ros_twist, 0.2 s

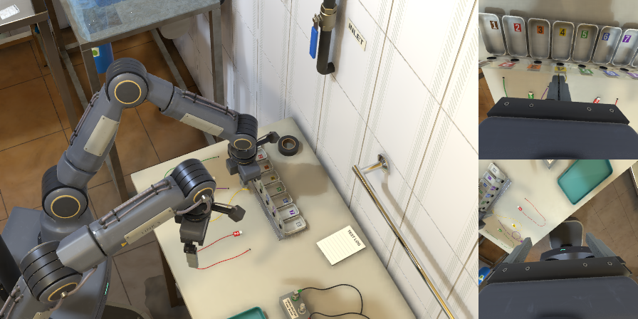R 440 69 302, 0 0 -100, 0 -100 0, 110. L 473 399 42, 0 0 -100, 57 -82 0, 1. Camera 690 -678 1711, -12 56 -82, 98 19 -1

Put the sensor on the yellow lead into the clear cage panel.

right_twist: {linear: {x: 0.000, y: 0.000, z: 0.000}, angular: {x: 0.00, y: 0.00, z: 0.00}}
right_gripper: {position: 0.110}
left_twist: {linear: {x: 0.019, y: 0.013, z: 0.003}, angular: {x: 0.00, y: 0.00, z: 0.00}}
left_gripper: {position: 0.000}
